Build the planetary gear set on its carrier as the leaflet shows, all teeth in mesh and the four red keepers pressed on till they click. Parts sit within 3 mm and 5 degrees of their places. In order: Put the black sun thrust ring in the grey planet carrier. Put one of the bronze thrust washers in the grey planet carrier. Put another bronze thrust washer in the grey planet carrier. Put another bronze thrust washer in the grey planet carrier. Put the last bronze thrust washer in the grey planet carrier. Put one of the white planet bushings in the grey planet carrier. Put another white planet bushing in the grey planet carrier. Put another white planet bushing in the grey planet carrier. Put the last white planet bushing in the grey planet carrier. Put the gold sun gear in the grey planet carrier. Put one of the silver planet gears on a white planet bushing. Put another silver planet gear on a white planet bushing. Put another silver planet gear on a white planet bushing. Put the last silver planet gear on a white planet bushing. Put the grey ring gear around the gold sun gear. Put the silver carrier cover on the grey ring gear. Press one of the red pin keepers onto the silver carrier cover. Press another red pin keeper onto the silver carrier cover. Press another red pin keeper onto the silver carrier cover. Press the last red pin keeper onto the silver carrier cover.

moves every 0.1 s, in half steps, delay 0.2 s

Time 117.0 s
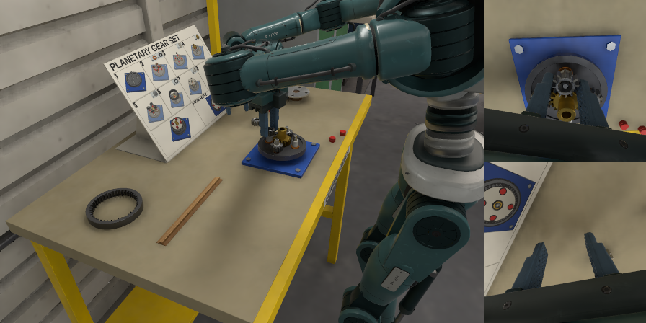C533 R495635527500600500594500533050e567565540 L517626476501600500566500575032e497558404

L500510500e503508501
L500510500
L500512500
L499512498
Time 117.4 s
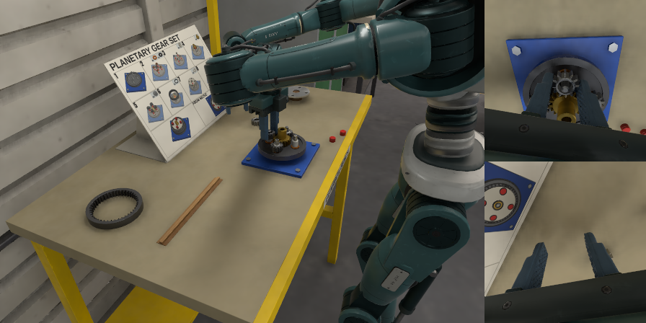C533 R495635527500600500594500533050e567565540 L517629476501600500566499576032e498559404

L500510500
L500506500
hold
hold
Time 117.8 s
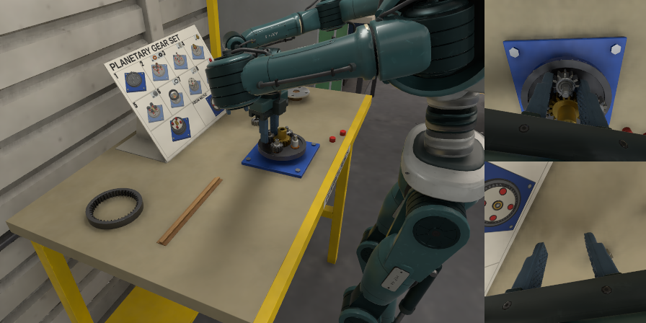C533 R495635527500600500594500533050e567565540 L517631476500600500566500576032e498560404

L500504500500498500514
L500504500500498500507
L500502500
hold
hold
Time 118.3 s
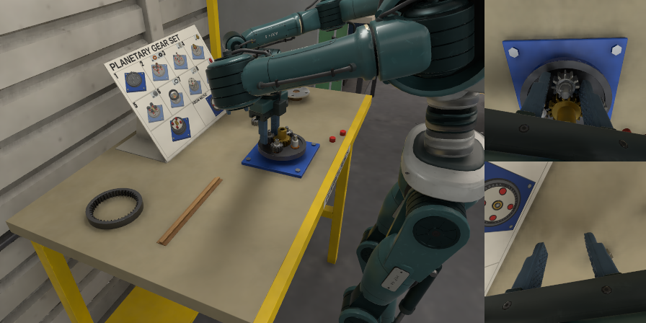C533 R495635527500600500594500533050e567565540 L517631476501600500565500576039e498561404

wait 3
L500494500
L500482500
R505500497500498500500 L497466499
R514498493500494500500 L493450495500502500500
R527498487500482500500 L482448486498504501500
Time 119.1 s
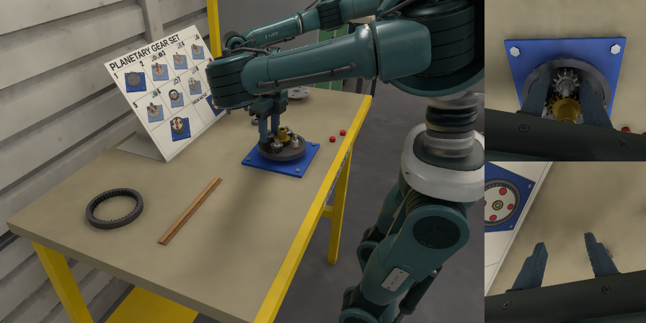C533 R495635527500600500594500533050e567565540 L517628475501600500565499576039e497559404

R543498479500468500500 L465460479498506501500
R549502474500458500500 L448480467500508500490
R548506474500456500500 L432496456500512500500
R539514479500462500500 L421506447500516500500e492490444
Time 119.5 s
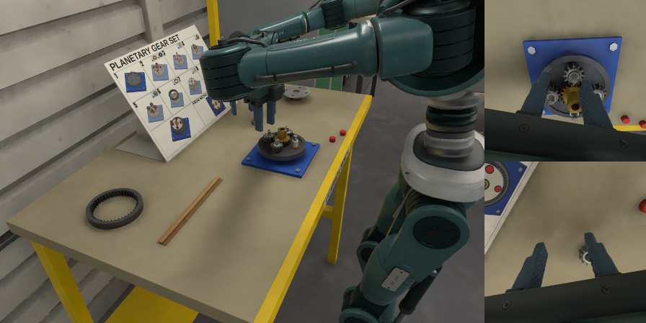C533 R503635523500600500587500549050e573565546 L511619472500600500568500574038e495554397

R526522485499472498500 L415514446500518500500e495492445
R515526490499484498500 L413516445500518500500e498492445
R507522496 L413518445500518500500
R502516499 L415516444500516500500
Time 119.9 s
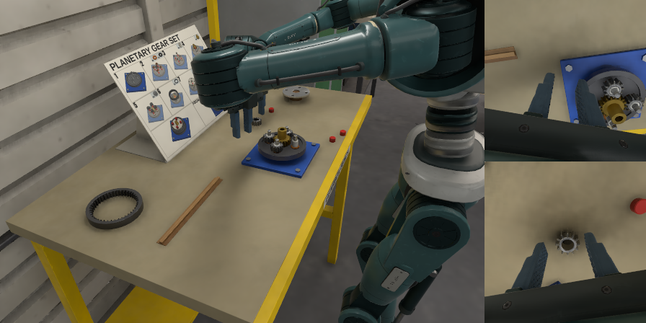C533 R510638519500600500572500570050e577566548 L494620460500600500576500565029e494552385

R500510500500500500500 L415516446500516500500
R500506500500500500473 L415516446500518500500
L413518445498518501500
L415518444499518503500
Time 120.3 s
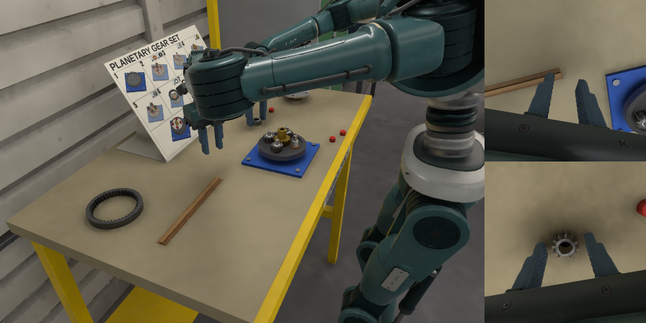C533 R511641519500600500571500571049e577567548 L475624448501600500584499555029e495553377

L415516444501518502500
L415516446500518500500e500500500
L416516447500516500500
L421514452501514502500
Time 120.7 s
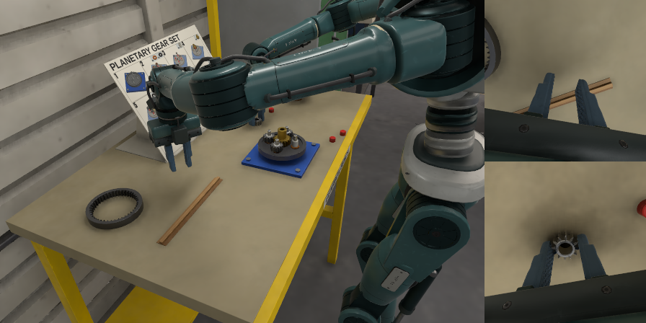C533 R511642519500600500571500570032e577567548 L456628436500600500590500543029e495554374

L432516457499512503500
R500492500 L448518467498508501500
R500482500 L468518480500504500500
R504466494 L484514490
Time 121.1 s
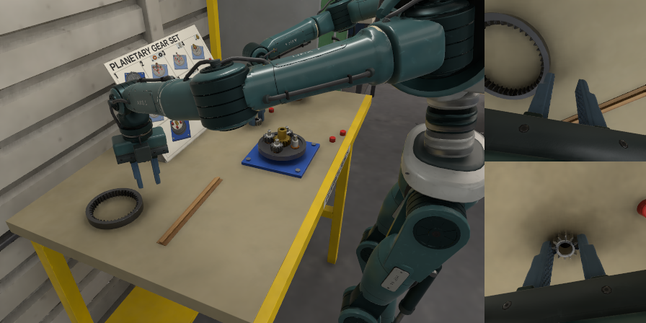C533 R511641519500600500571500570032e577567548 L440631425500600500594500534029e495556379

R509450482 L494512496
R516444465500498500500
R525448446
R533456431499496498500
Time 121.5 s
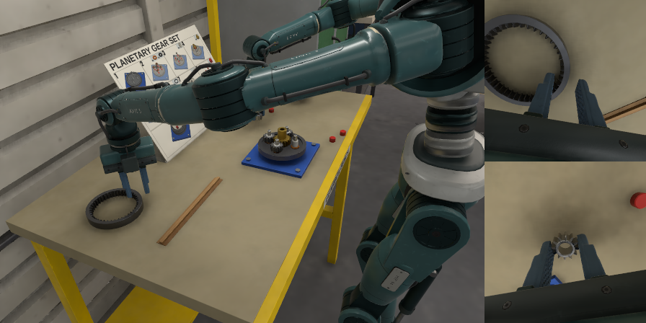C533 R512633516500600500571500570032e577563550 L437634423500600500594500533029e496558381

R536462420
R540468414500496500500
R541470411
R541470411499498498500
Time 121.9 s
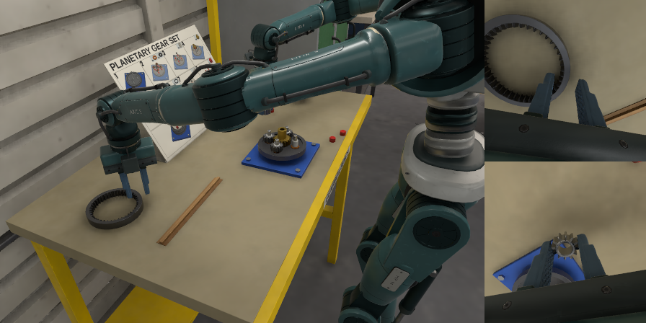C533 R519624501500600500569500572032e575562549 L437634423500600500594500533029e496558381

R541470411499496498500
R538474414
R537480422500496500500
R531494436
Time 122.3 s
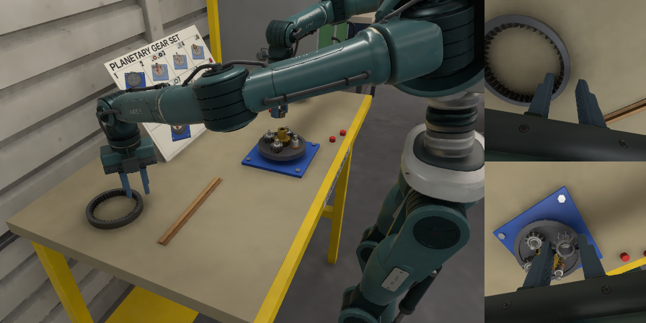C533 R528617482500600500567500574032e568562543 L437634423500600500594500533029e496558381

R524512448
R516526465
R509530482500498500500
R504526494
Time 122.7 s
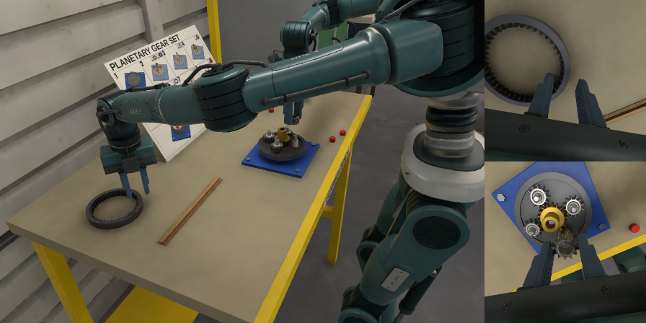C533 R534617469500600500566500575032e564564537 L437634423500600500594500533029e496558381

R499516498
hold
R500502500
hold
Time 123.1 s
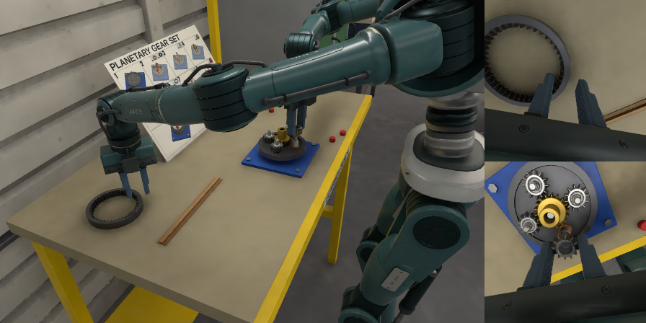C533 R535622467500600500566500575032e564566536 L437634423500600500594500533029e496558381

hold
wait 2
R498502501500498500500
R498506501
R500510500
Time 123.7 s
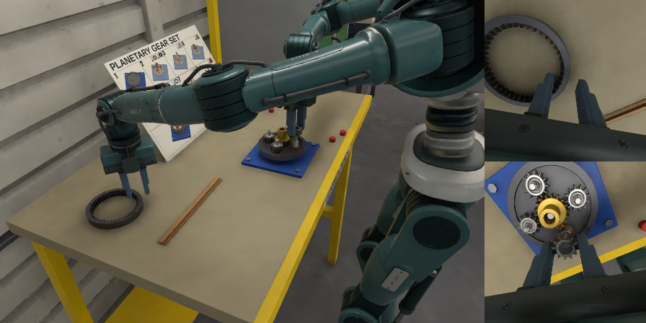C533 R535622467500600500565500576032e564566536 L437634423500600500594500533029e496558381

R500512500
R500512500
R500510500
R500510500
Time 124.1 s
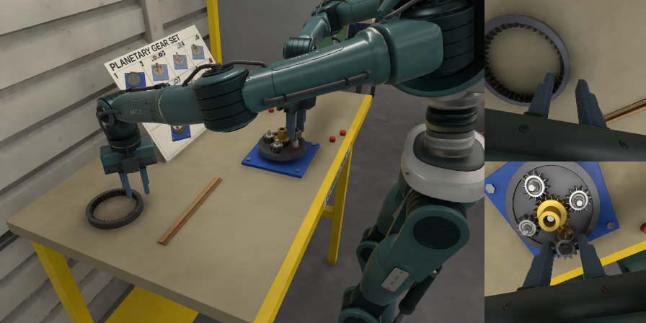C533 R535625467500600500565500576032e564567536 L437634423500600500594500533029e496558381

R500510500
R500510500
R500510500
R500512500
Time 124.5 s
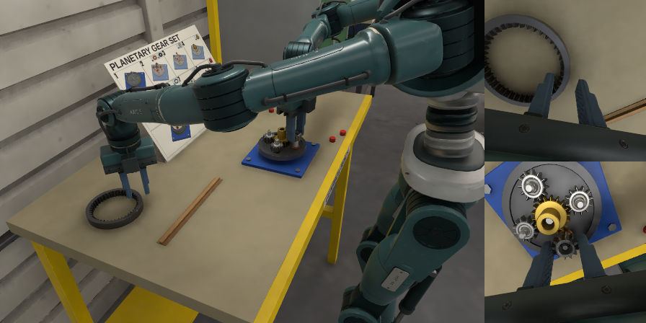C533 R535627467500600500565500576032e565568536 L437634423500600500594500533029e496558381

R500512500
R500510500
R500510500
R500510500
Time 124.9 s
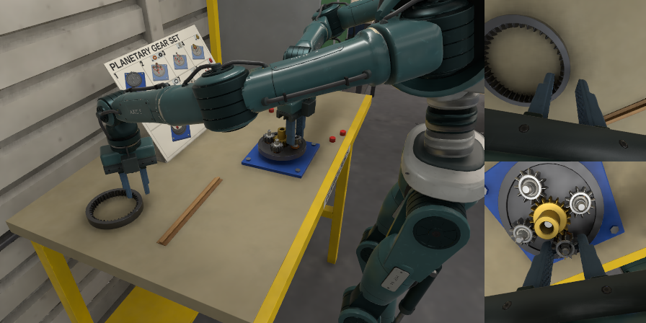C533 R535629467500600500565500576032e565569535 L437634423500600500594500533029e496558381

R500510500
R500508500
R500506500
hold
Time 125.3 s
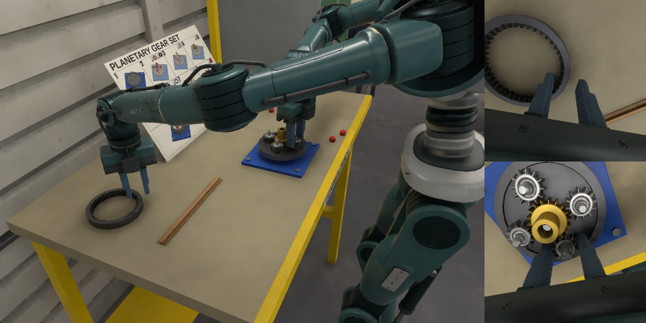C533 R535631467500600500565500576032e565570535 L437634423500600500594500533029e496558381

hold
R500500500
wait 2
L500500500
R500500500500500500514 L498504501
R500500500500500500507 L498512501500496500500
L498520501500492500500
L498522501
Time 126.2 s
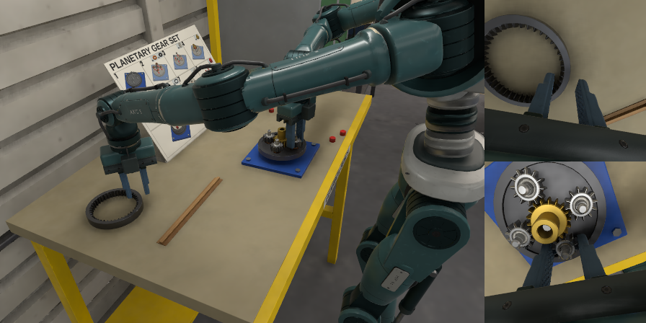C533 R535631467500600500565500576038e565570535 L437635423500600500594500533029e496559382

L500520500
L500516500
R500496500 L498512501
R500488500 L500508500
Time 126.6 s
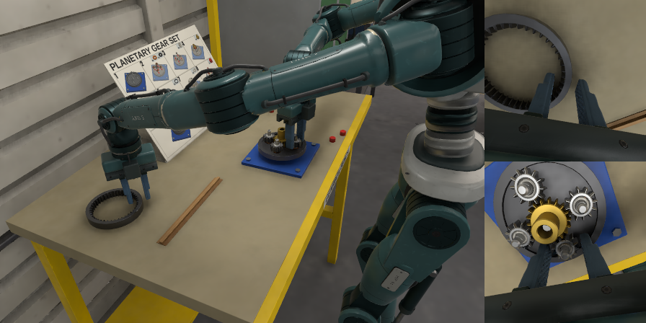C533 R535631467500600500565500576039e565570535 L437639423500600500593500536029e496561384

R500472500 L500506500500500500477
R501450502
R502440508
R502446521
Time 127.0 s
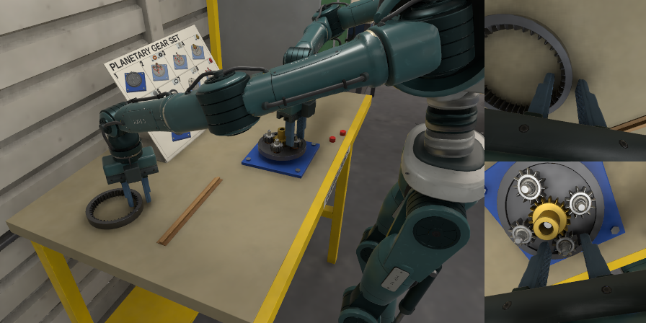C533 R535627467500600500565500576039e564567536 L437641424500600500593500536024e496562385

R505460538
R508474558
R510492575499500498540
R510506589500500500540
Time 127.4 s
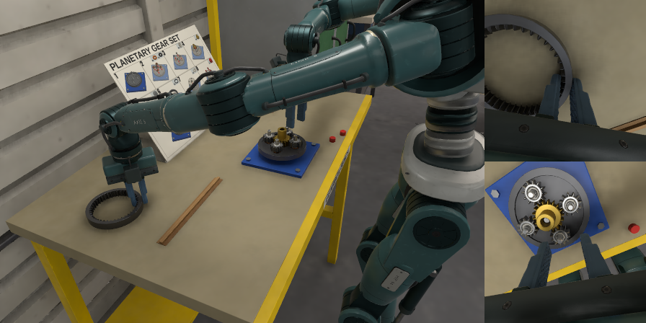C533 R536616474500600500565500576039e568562543 L437641424500600500593500536014e496562385

R512514597500500500540 L503496501
R512516601500500500540 L505488502
R513516603500500500540 L518476509
R514516602500500500539 L541466525
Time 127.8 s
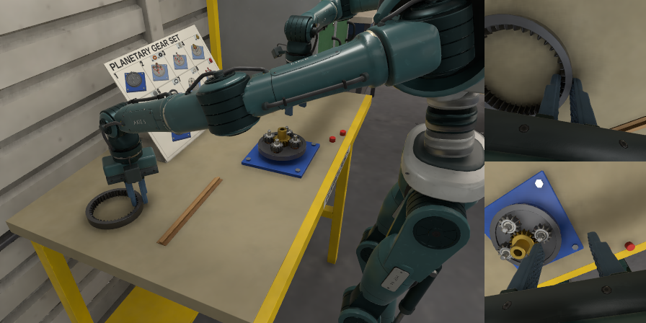C533 R538617493500600500565500576066e584559555 L437641424500600500593500536014e496562383

R514518602 L566462535
R514518602 L580466541
R514516602 L589472545e499478471
R514516602 L592474546500502500500e498480483
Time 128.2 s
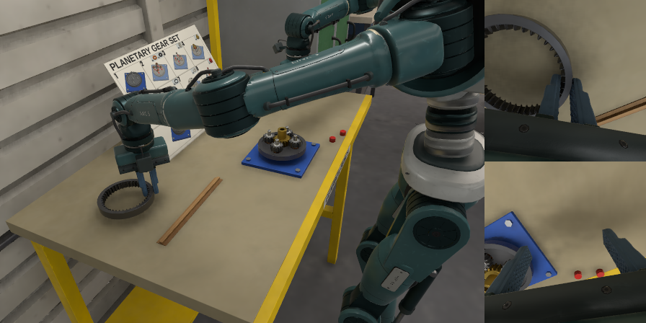C533 R540621515500600499565501576102e600557563 L448635429500600500593500537014e496558375

R513516603 L592472546e498486492
R513516603502502499500 L592472546499502503500e498490501
R513516600 L590474547e496492511
R513518600 L591474549500502500500e495492518
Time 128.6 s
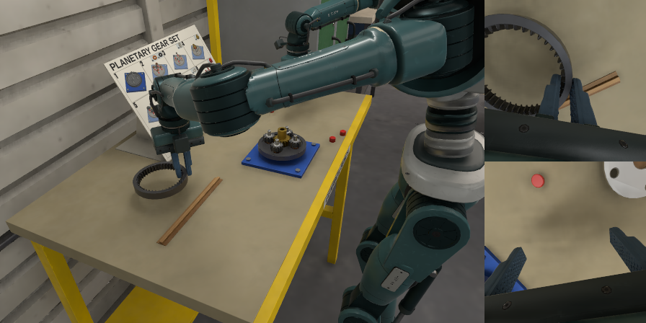C533 R543625538500600499565500576110e612554566 L468630439501600500593499536014e496555372

R512516592 L590474547500502500500e495496527
R512516583 L590472547e495496531
R509516564 L592474546501502502500e495496540
R508518543 L592474546e496496546
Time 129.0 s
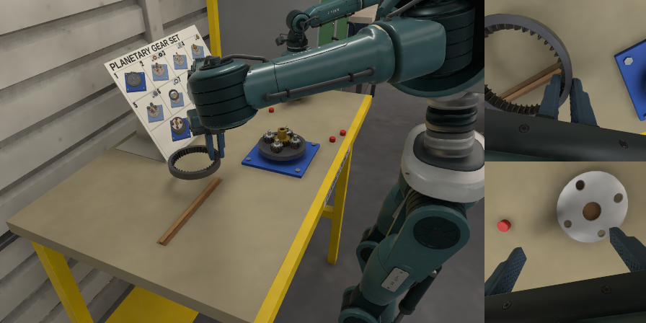C533 R546628559500600500565500576110e618554566 L487625450500600500594500535014e495554377

R502516523 L590474547e497496553
R500512509 L589474545500502500500
R501506502 L592474546
L592474546499502503500
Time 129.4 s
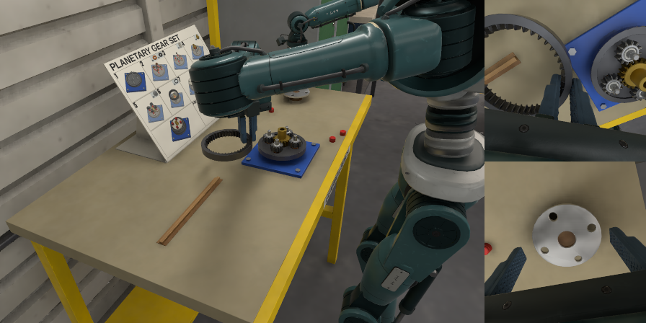C533 R547632567500600500565500576110e618554566 L507620460500600500594500534014e494553388

R500502500 L589476545499502503500
L581482543
R500500500 L574492537500502500500
L559508529
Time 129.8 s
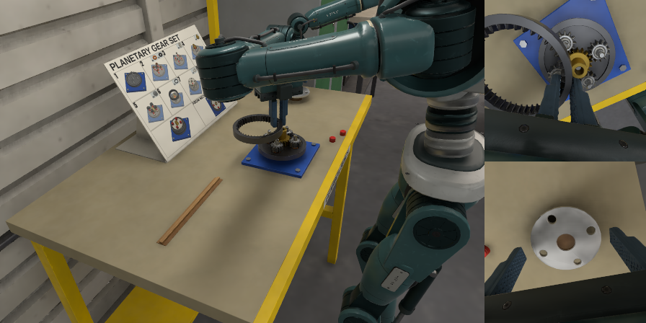C533 R547633567500600500565500576110e618555566 L527615470500600500594500533014e496554403

L542522522e515512539
L523530511e511514523
L508526503e507512510
L500516500e502504504
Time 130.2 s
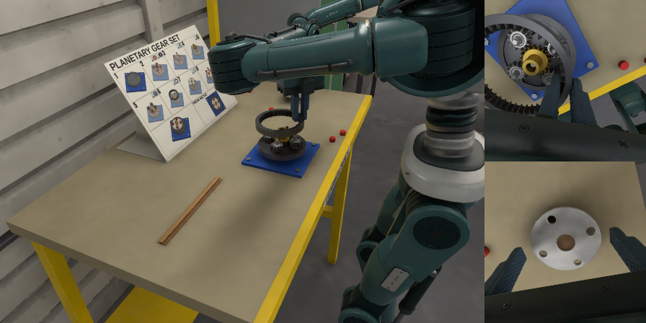C533 R547633567500600500565500576110e618554566 L538618476501600500595499533014e499557412

L500506500
hold
hold
L500496500499500503500
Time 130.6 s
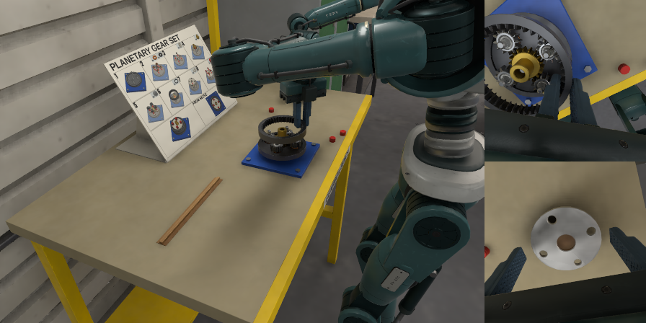C533 R547633567500600500565500576110e618555566 L539622476501600500595499533014e500558412

hold
L498496501498500505500
L496498502499496507500
L497502504499494507500
L499506503498496505500
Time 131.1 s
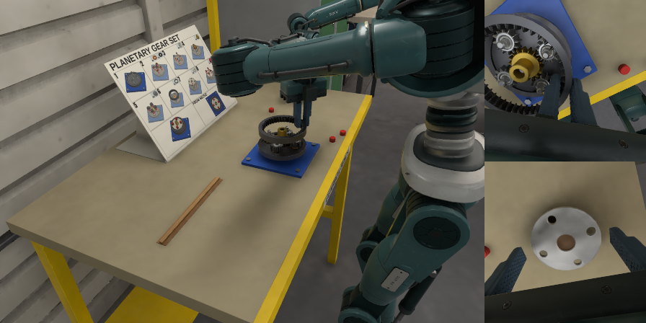C533 R547633567500600500565500576110e618555566 L539622476499600500594501533014e500558413

L500508500
L499508498
L499508498
L500508500
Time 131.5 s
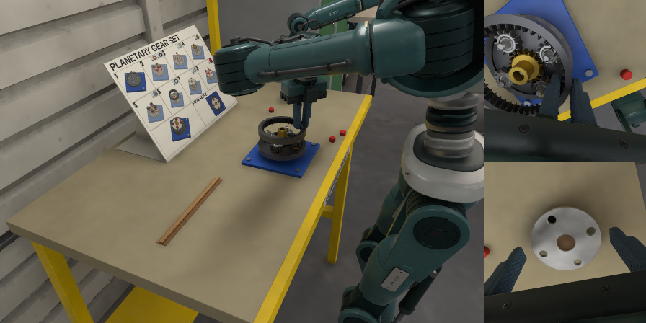C533 R547633567500600500565500576110e618555566 L539624477497600499594503535014e501559414

L500508500
L500508500
L500508500
L500506500
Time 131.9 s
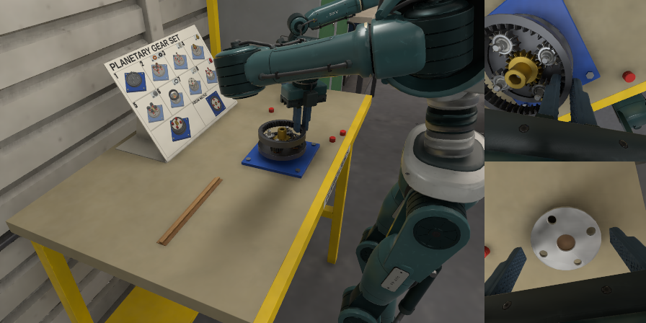C533 R547633567500600500565500576110e618555566 L539626477497600499594503535014e501560414

L500506500
L500508500
L500508500
L500508500
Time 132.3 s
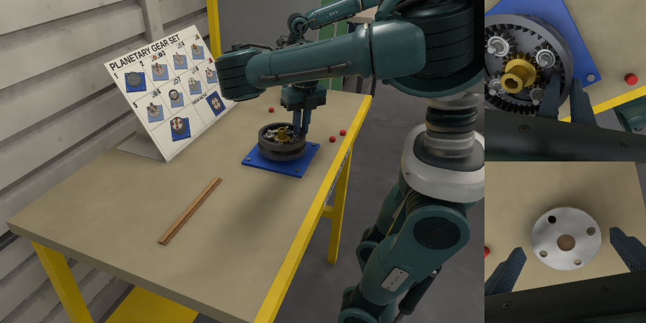C533 R547633567500600500565500576110e618555566 L539628477497600499593503535014e501562414

L500506500
L500506500
L500504500
hold
